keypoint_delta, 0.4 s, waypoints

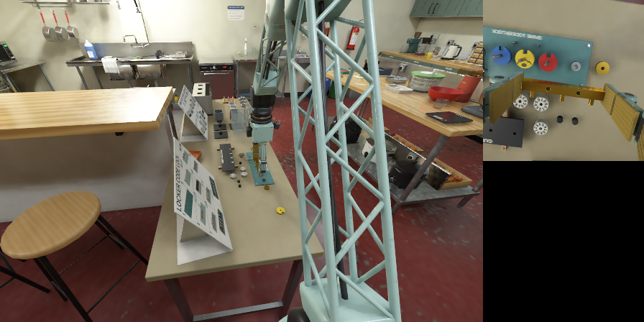R 84 582 769, 1 100 2, 14 2 -99, 123. Base. Head -31 36. Camera 680, 0 59 81, 100 0 0

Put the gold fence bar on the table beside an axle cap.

R465532433501503486498497505 B500500500
